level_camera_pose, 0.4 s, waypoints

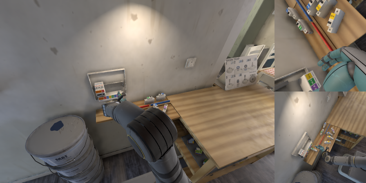R -99 477 546, -17 3 99, 45 89 4, 58, tips 12 4 105, 17 75 105, 3 75 105. Base. Head -17 38. Camera 1527, 0 62 78, 100 0 0
R475619386483503599545589504058t500500500i500500500m500500500 B500500500 E500500

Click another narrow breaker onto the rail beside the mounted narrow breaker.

R510632406465522591577562515059t500499500i500499500m500501500 E501500
